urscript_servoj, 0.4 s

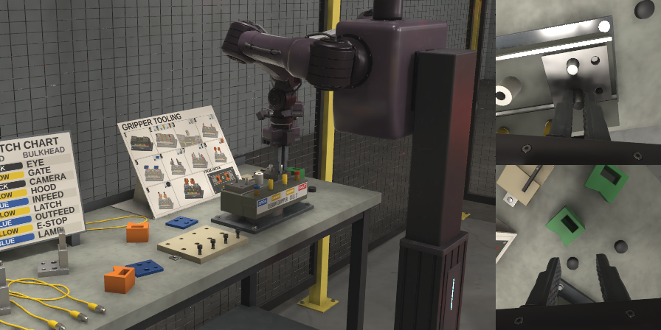R joints 105 42 -121 82 -70 14 -6, 550 -292 161, 0 0 -100, -70 -71 0, 38. L joints 97 -8 -113 80 -67 11 -16, 429 -101 123, 0 0 -100, -25 -97 0, 10. Torso joints 845. Base. Camera -737 1559 657, 59 -76 -25, -79 -62 1
servoj([1.8297, 0.7336, -2.1190, 1.4301, -1.2247, 0.2397, -0.1038]) # right
rq_move(166) # right
servoj([1.6895, -0.1418, -1.9733, 1.3910, -1.1720, 0.1873, -0.2780]) # left
rq_move(231) # left
set_torso([0.845])
set_base([0.000, 0.000, 0.0000])

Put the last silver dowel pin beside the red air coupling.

servoj([1.6735, -0.1465, -1.9858, 1.3796, -1.1613, 0.1777, -0.2833]) # left
rq_move(255) # left
